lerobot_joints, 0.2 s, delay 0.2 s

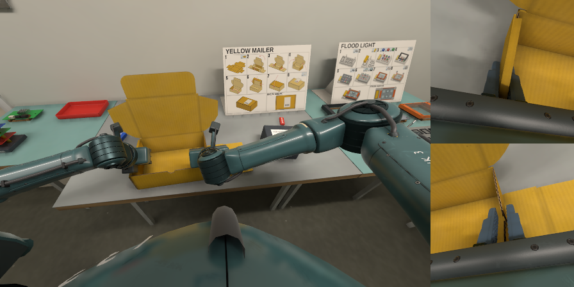R joints 84 11 -109 111 -156 80 104, 470 52 857, 77 17 -61, 21 -98 -1, 16. L joints 45 65 -63 129 35 -81 75, 435 282 827, 53 14 -84, 22 -98 -3, 10. Torso joints 332. Base. Head 3 46. Camera 107 3 1262, 70 4 -71, 5 -100 0
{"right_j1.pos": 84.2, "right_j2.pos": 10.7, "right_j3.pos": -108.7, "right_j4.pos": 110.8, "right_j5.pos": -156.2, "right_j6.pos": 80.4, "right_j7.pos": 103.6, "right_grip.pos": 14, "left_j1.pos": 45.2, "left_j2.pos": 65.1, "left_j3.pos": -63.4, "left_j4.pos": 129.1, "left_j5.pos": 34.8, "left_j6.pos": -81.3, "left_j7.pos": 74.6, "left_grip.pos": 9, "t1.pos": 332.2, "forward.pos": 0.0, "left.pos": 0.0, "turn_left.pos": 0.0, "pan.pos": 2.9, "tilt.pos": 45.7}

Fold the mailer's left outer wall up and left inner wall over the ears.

{"right_j1.pos": 85.1, "right_j2.pos": 11.0, "right_j3.pos": -107.5, "right_j4.pos": 111.4, "right_j5.pos": -153.5, "right_j6.pos": 80.6, "right_j7.pos": 102.3, "right_grip.pos": 20, "left_j1.pos": 44.2, "left_j2.pos": 64.2, "left_j3.pos": -64.6, "left_j4.pos": 127.6, "left_j5.pos": 32.0, "left_j6.pos": -80.4, "left_j7.pos": 74.8, "left_grip.pos": 1, "t1.pos": 331.2, "forward.pos": -0.1, "left.pos": -0.1, "turn_left.pos": 0.0, "pan.pos": 2.8, "tilt.pos": 45.7}
